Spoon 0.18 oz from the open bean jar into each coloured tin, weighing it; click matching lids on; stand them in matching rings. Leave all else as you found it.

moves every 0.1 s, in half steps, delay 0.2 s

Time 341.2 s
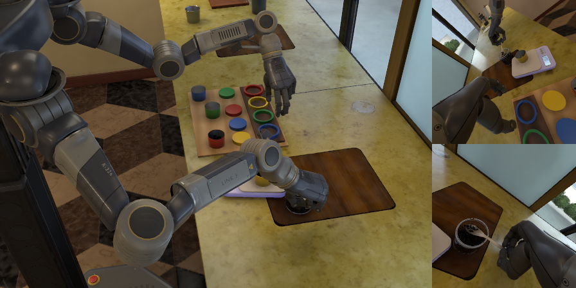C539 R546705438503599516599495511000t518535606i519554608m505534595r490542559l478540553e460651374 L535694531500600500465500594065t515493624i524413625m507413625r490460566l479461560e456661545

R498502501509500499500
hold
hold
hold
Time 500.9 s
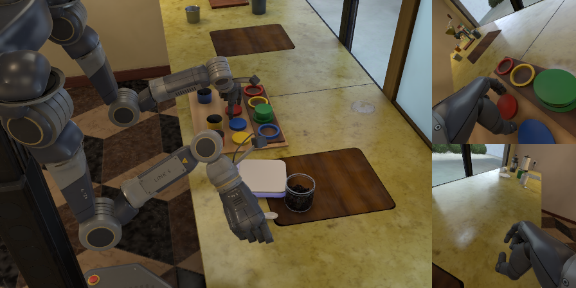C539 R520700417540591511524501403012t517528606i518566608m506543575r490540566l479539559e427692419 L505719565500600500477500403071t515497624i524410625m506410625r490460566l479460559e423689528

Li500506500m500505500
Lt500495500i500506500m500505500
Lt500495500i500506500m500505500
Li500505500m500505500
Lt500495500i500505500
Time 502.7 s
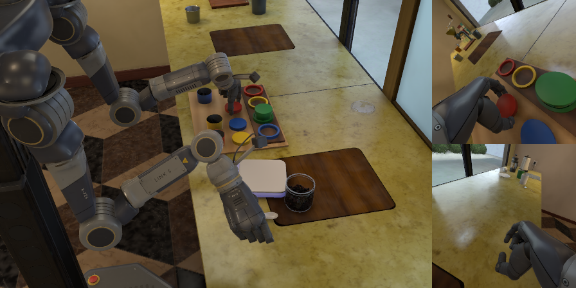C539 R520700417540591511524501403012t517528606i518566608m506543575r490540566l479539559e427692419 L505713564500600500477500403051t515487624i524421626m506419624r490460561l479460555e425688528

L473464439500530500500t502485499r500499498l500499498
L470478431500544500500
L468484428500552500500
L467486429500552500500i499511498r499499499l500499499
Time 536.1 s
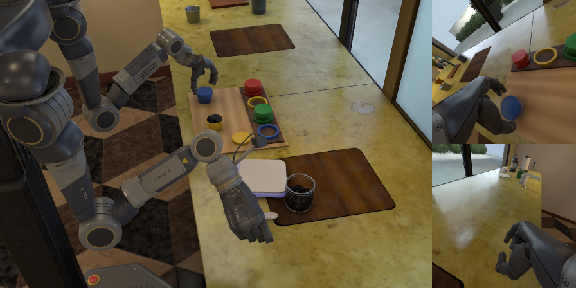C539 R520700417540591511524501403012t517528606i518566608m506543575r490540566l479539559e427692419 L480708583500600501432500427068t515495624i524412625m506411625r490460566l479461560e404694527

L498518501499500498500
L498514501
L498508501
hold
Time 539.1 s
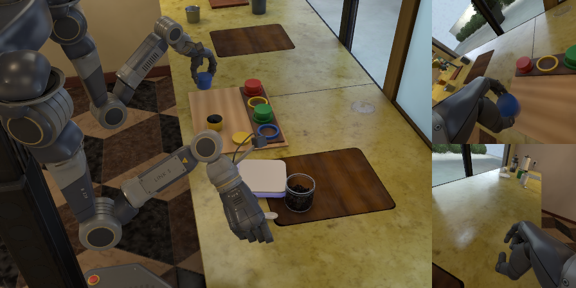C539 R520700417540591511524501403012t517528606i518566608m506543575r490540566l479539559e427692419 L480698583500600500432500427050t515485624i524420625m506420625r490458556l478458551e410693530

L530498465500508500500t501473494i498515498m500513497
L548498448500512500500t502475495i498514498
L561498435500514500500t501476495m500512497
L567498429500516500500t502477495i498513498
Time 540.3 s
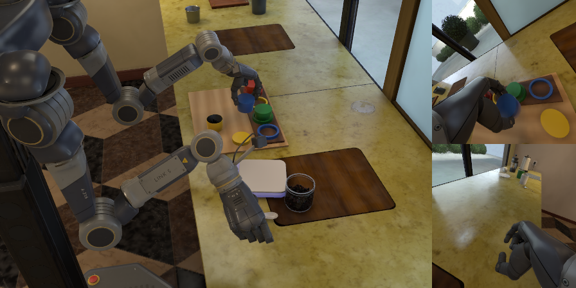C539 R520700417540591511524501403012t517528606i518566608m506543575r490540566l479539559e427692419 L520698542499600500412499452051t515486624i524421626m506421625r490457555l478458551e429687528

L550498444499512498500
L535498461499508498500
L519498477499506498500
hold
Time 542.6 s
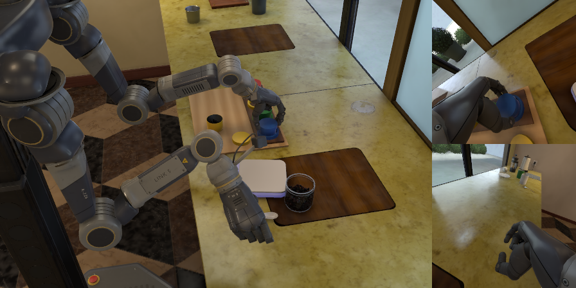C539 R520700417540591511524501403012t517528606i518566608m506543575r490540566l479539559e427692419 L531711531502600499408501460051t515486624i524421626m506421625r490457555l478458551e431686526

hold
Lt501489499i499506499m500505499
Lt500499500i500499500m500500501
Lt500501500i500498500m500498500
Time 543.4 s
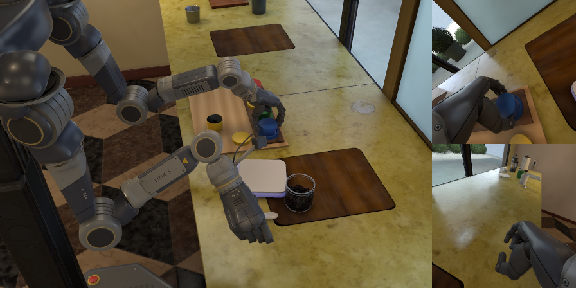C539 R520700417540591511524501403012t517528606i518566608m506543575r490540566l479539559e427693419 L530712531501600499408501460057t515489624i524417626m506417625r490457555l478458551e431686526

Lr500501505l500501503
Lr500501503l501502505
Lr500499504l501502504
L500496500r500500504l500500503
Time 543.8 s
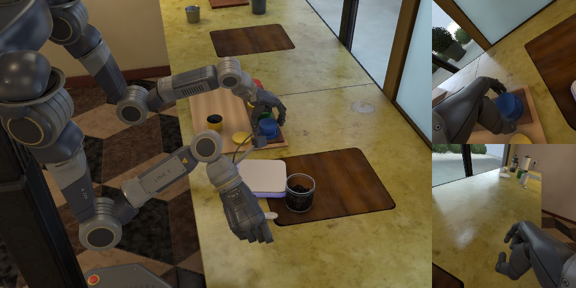C539 R520700416540591511524501403012t517528606i518566608m506543575r490540566l479539559e427693419 L530712531501600499408501460071t515496624i524410626m506410625r490459560l478460555e431686526

L498494501l500500502
L496484500r500500502l500500502
L492470498
L484460496500494500500r500501501l501500501
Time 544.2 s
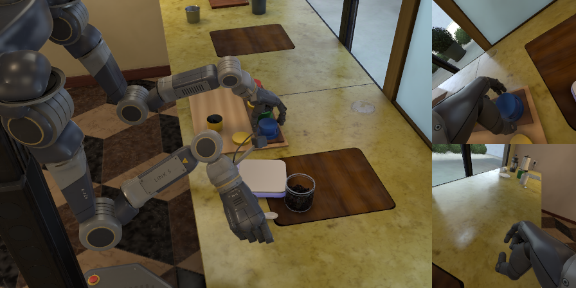C539 R520700417540591511524501403012t517528606i518566608m506543575r490540566l479539559e427692419 L530710531501600499408501460072t515497624i524410626m506410625r490459564l478461559e431686526

L471458494500484500500r500501501
L464466491500472500500
L464482491501460502500
L468494494501450502500
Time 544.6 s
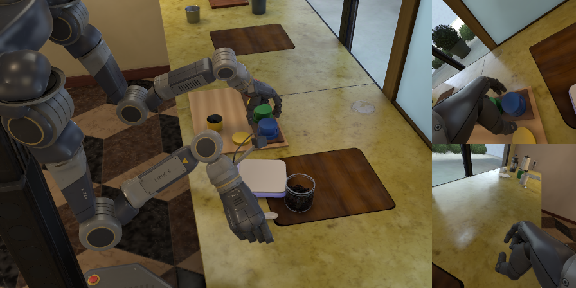C539 R520700417540591511524501403012t517528606i518566608m506543575r490540566l479539559e427692419 L525702530502600499414501450072t515497624i524410626m506410625r490460566l479461559e431686524

L474498495499444503500
L474500495499444503500
L474498495501444502500
L471504494501450502500
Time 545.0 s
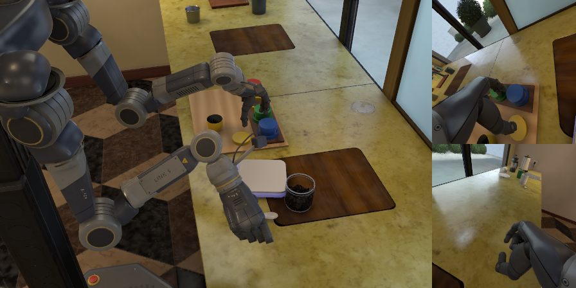C539 R520700416540591511524501403012t517528606i518566608m506543575r490540566l479539559e427692419 L518702528500600500445500416072t515497624i524410626m506410625r490460566l479461559e433685520

L465514493500462500500
L465528493500474500500
L472542496
L482544497
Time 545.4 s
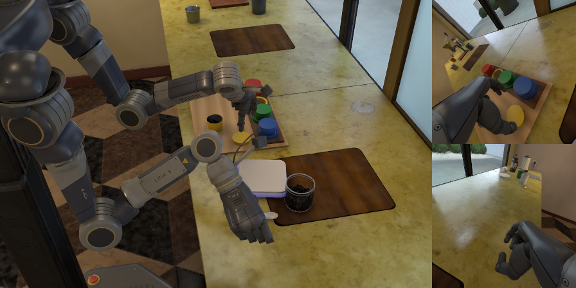C539 R520700416540591511524501403012t517528606i518566608m506543575r490540566l479539559e427692419 L512705527500600500468500405072t515497624i524410626m506410625r490460566l479461559e432685517

L492534498500500500500
L496520500
L498508501
hold
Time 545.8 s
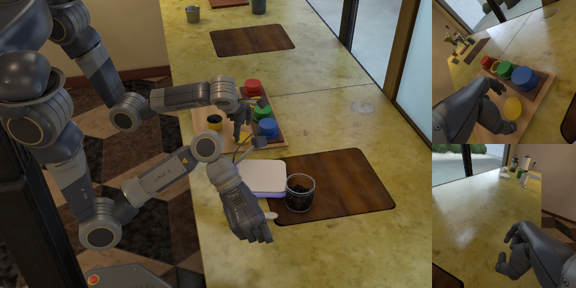C539 R520700417540591511524501403012t517528606i518566608m506543575r490540566l479539559e427692419 L510713526500600500469500405072t515497624i524410626m506410625r490460566l479461559e428687518

L498498501
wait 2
L498506501
L500514500
L499522498
L497526499
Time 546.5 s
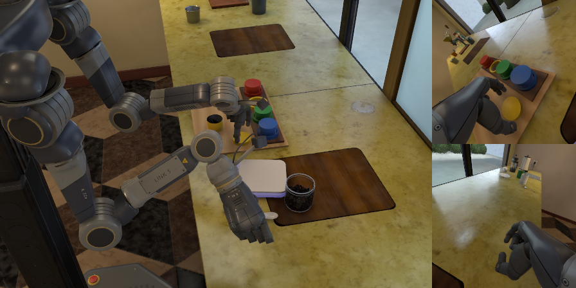C539 R520700416540591511524501403012t517528606i518566608m506543575r490540566l479539559e427692419 L510714526500600500469500405072t515497624i524410626m506410625r490460566l479461559e428687518

L498520501
L498512501
hold
hold
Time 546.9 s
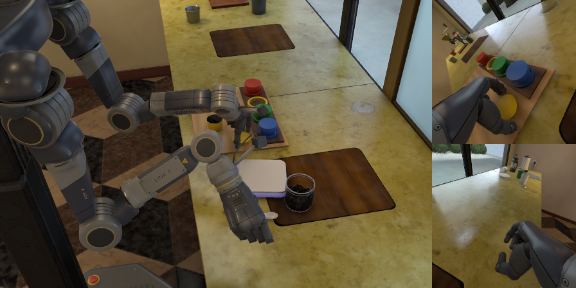C539 R520700416540591511524501403012t517528606i518566608m506543575r490540566l479539559e427692419 L510719526500600500469500405072t515497624i524410626m506410625r490460566l479461559e427687518

Lt500495500i500503500m500504500
Li500504500m500505500
L497502499498500501500t500495500i500504500
L497502499t500495500i500504500m500505500
Lt500495500i500504500m500505500
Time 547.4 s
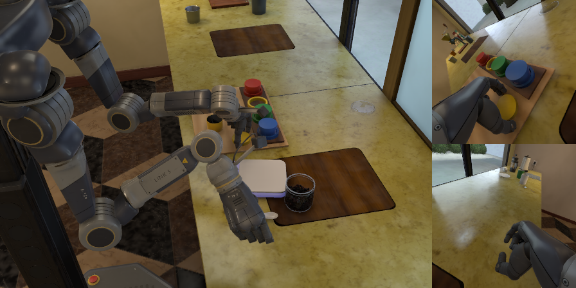C539 R520700417540591511524501403012t517528606i518566608m506543575r490540566l479539559e427692419 L510719526500600500469500405066t515493624i524414626m506411625r490460566l479461559e427687518

Lt500495500i500505500
Lt500495500i500505500m500505500
Li500505500m500505500
Lt500496500i500505500m500505500
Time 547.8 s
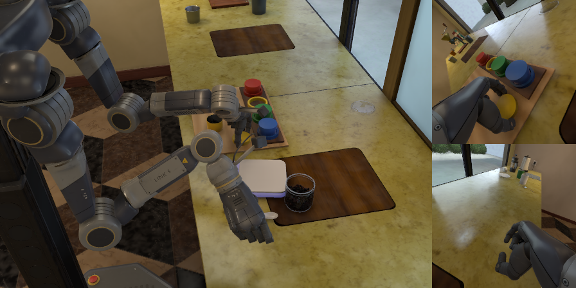C539 R520700416540591511524501403012t517528606i518566608m506543575r490540566l479539559e427692419 L510719526500600500469500405058t515489624i524418626m506414625r490460566l479461559e427687518

Lt500496500m500505500
Lt500501500i499500500m500505500
Lm500505500
Lt501497500i499502500m500501500
Lt501490499i500504499m500503499r500500499l500500499
Lt501485499i500507499m500506499r500500497l500500497
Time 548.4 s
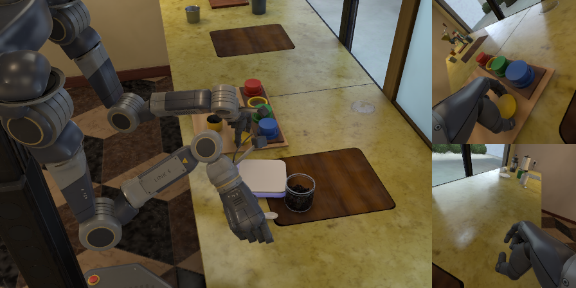C539 R520700417540591511524501403012t517528606i518566608m506543575r490540566l479539559e427692419 L510719526500600500469500405055t515489624i524419626m506418625r490460566l479461559e427687518

Lt501485498i499508499m500507499
Lt501485498i499508499m500507499r500500497l501500497
L497494502m500507499r500500497
L497482502m500508499l501499498
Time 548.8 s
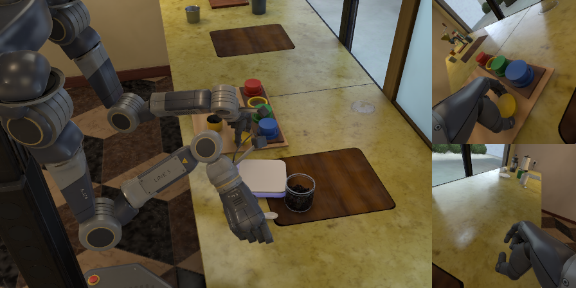C539 R520700416540591511524501403012t517528606i518566608m506543575r490540566l479539559e427692419 L510719526500600500469500405052t515486624i524420625m506419625r490460562l479461556e427687518

L497462502t500486498r500500497l500500498
L496446505
L485442518500504500500r500499497l500500498
L473446533500512500500
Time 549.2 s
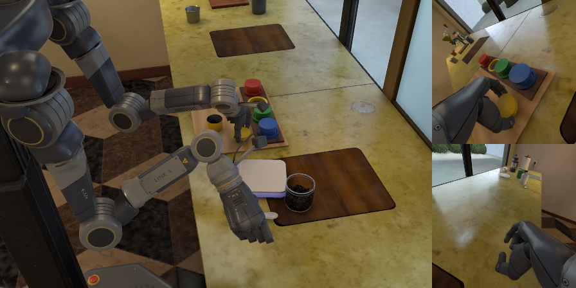C539 R520700416540591511524501403012t517528606i518566608m506543575r490540566l479539559e427692419 L510712526500600500469500405051t515486624i524421625m506419625r490460559l479460554e429686518

L462462549500526500500
L456476559500540500500r499499499l500499499
L453482561500548500500
L453484561500550500500
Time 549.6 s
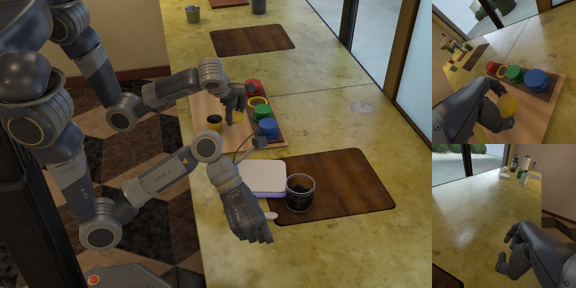C539 R520700417540591511524501403012t517528606i518566608m506543575r490540566l479539559e427693419 L501702538500600500447500415051t515486624i524421625m506419625r490459557l478459552e421690522

L453488558500544500500r500499499l500499499
L458492554502534499500
L468494540502520499500
L479496524501508502500
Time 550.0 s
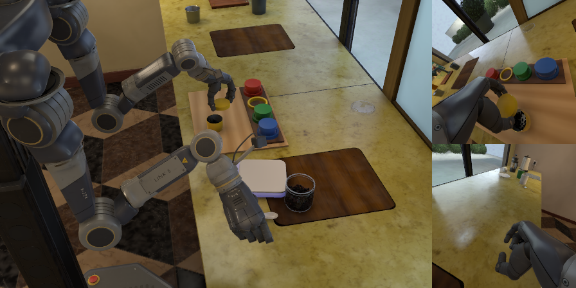C539 R520700417540591511524501403012t517528606i518566608m506543575r490540566l479539559e427692419 L493700549500600500426500433051t515486624i524421625m506419625r490458556l478458551e409693526

L490498511
L495500503500500500500
hold
hold
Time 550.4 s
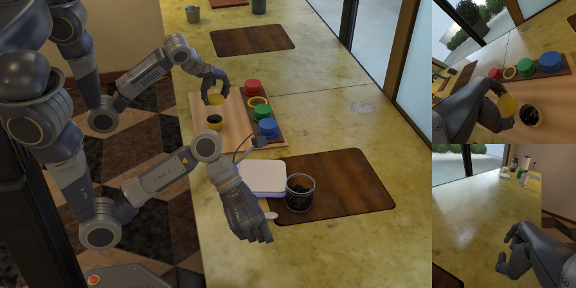C539 R520700417540591511524501403012t517528606i518566608m506543575r490540566l479539559e427692419 L490700553500600500423500436051t515486624i524421625m506419625r490458556l478458551e407693526

L498502489
L497508479503500501500
L495516465505500501500
L495520454505500501500
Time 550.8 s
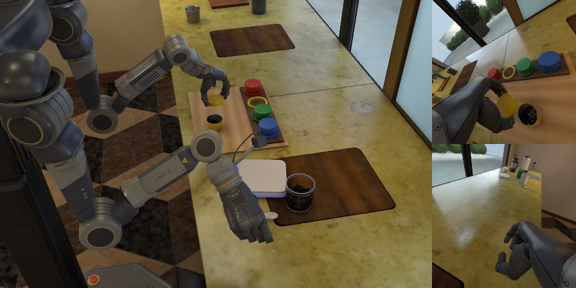C539 R520700417540591511524501403012t517528606i518566608m506543575r490540566l479539559e427692419 L490701550499600501423500436051t515486624i524421625m506419625r490458556l478458551e406693526

L495526461
L495530473503500501500
L497530488
L498526497
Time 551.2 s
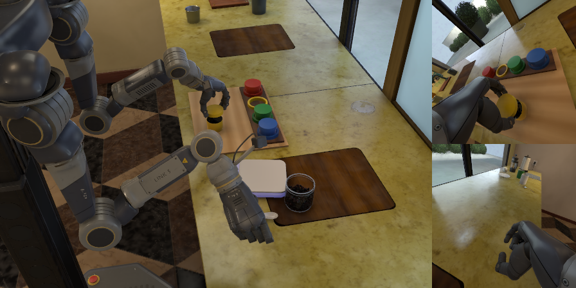C539 R520700416540591511524501403012t517528606i518566608m506543575r490540566l479539559e427692419 L489707542499600504423502436051t515486624i524421625m506419625r490458556l478458551e401694526

L498522501
L498518501
L497512499
L497506499
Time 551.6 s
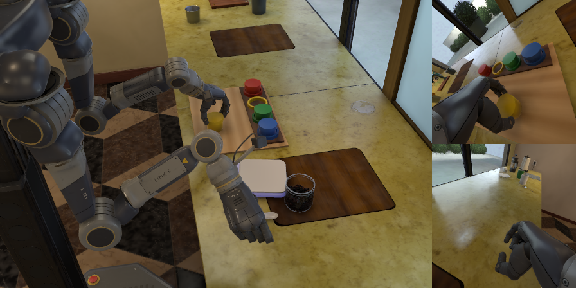C539 R520700417540591511524501403012t517528606i518566608m506543575r490540566l479539559e427692419 L489712542499600504423502436051t515486624i524421625m506419625r490458556l478458551e398694526

hold
hold
L498504501
hold
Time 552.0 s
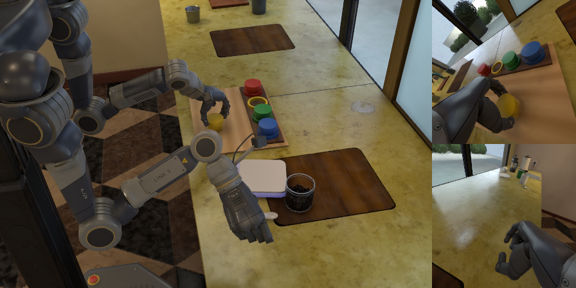C539 R520700417540591511524501403012t517528606i518566608m506543575r490540566l479539559e427692419 L489712542499600504423502436051t514486624i524421625m506419625r490458556l478458551e398694526

hold
Lt500493499i500504500m500504499
Lt500499500i500500501m500501500
Lt500501500i500498500m500498500
Lt500502500i500497500m500497500
Lt500503500i500496499m500496500
Lt500503500i500497500
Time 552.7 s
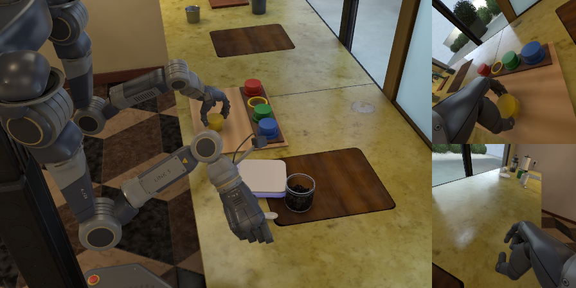C539 R520700417540591511524501403012t517528606i518566608m506543575r490540566l479539559e427692419 L490713542499600504423502436055t514488624i524419625m506417625r490458556l478458551e398694526

Lt500503500i500497500r500502502l500501501
Lt501502500r500502506l500500503
Lr500501506l500501504
Lr500500504l501503504
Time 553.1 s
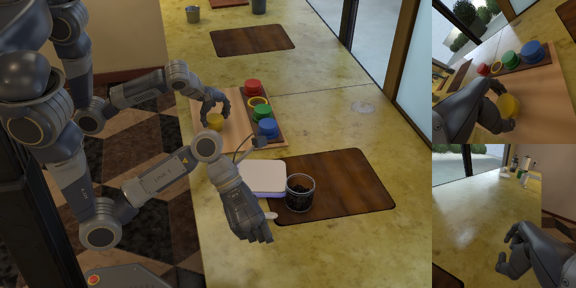C539 R520700417540591511524501403012t517528606i518566608m506543575r490540566l479539559e427692419 L489713542499600504423502436061t514491624i524415625m506415625r490459557l478459552e398694526

L497496499r500500502l501502505
L497492499r500500502
L498486501r500500502
L497478502r500500502l500500501
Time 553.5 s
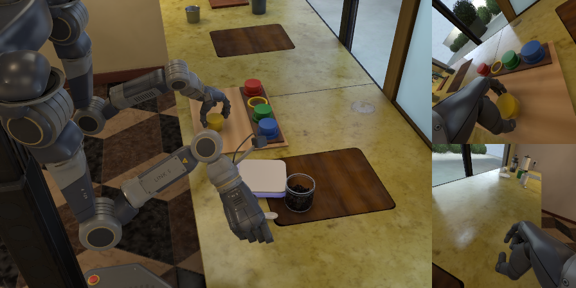C539 R520700417540591511524501403012t517528606i518566608m506543575r490540566l479539559e427692419 L489712542499600504423502436062t515492624i524415625m506415625r490460563l478461558e398694526

L497476502r500500502
L498482501
L498490501
L498494501
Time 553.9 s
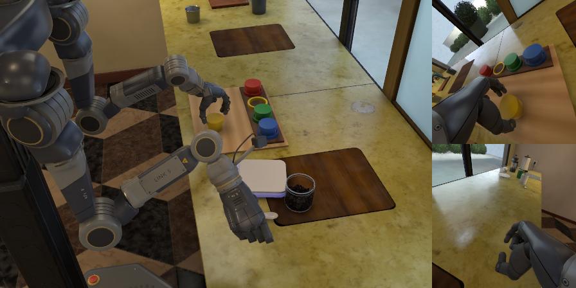C539 R520700417540591511524501403012t517528606i518566608m506543575r490540566l479539559e427692419 L489708542499600504423502436062t515492624i524415625m506415625r490460566l478461559e400694526

hold
hold
hold
Lt500490500i500509500m500508500
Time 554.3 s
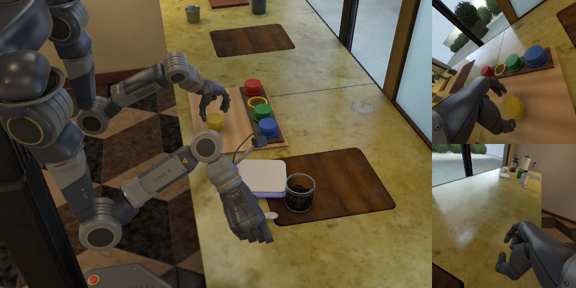C539 R520700417540591511524501403012t517528606i518566608m506543575r490540566l479539559e427692419 L489707542499600504423502436062t515492624i524415625m506415625r490460566l478461559e400694526

Lt500487500i500513500m500512500
Lt500487500i500512500m500512500
Lt500490500i499512500m500512500
Lt500491500i500512500m500512500
Lt500492500i500510500m500510500
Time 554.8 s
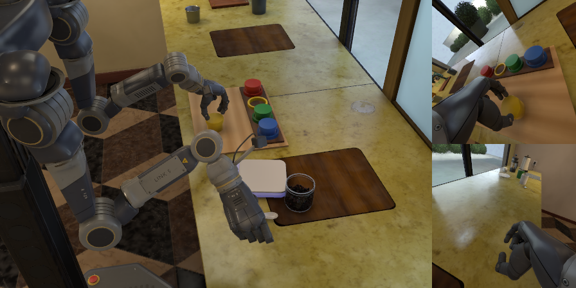C539 R520700417540591511524501403012t517528606i518566608m506543575r490540566l479539559e427692419 L489707542499600504423502436034t515478624i524429625m506429625r490460566l478461559e400694526

Lt500492500i500505500m500505500
Lt500498500i500502500m500503500
Lt500497500
Li500502500
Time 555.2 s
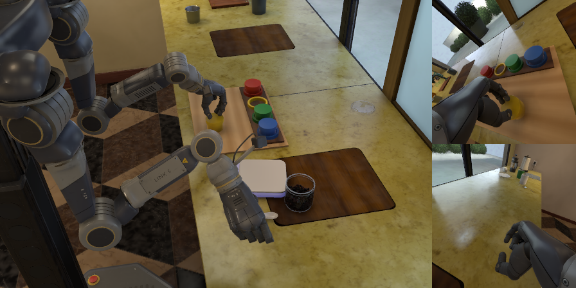C539 R520700417540591511524501403012t517528606i518566608m506543575r490540566l479539559e427692419 L489707542499600504423502436016t515469624i524439625m506439625r490460566l478461559e400694526

Lt501492498i499505499m500504499r500500498l501500499
Lt500498500i499501500m500501500r500500501l501500500
L498500501t500501500i500498500m500499500r500500501
L498504501t499503501l500500501
L497508499
